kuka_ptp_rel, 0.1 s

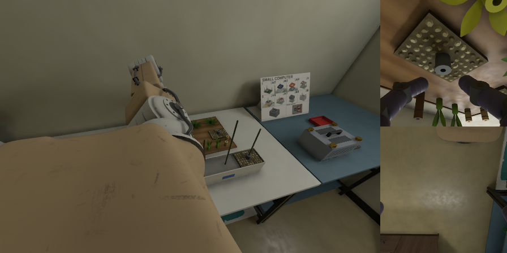R joints 126 22 -103 104 -83 32 80, 366 -182 307, 0 0 -100, 0 100 0, 126, tips 0 -74 146, 0 74 147. L joints 49 99 -122 58 10 60 -36, 135 687 67, 37 -34 -86, 67 74 0, 33, tips 0 25 146, 0 -24 146. Torso joints 518. Base. Head 77 40. Camera 38 86 616, 17 74 -65, 97 -23 0

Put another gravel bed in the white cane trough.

L: PTP_REL {A1 2.49, A2 0.13, A3 -2.58, A4 1.19, A5 0.62, A6 -2.00, A7 1.91}
L: GRIP(32.6)
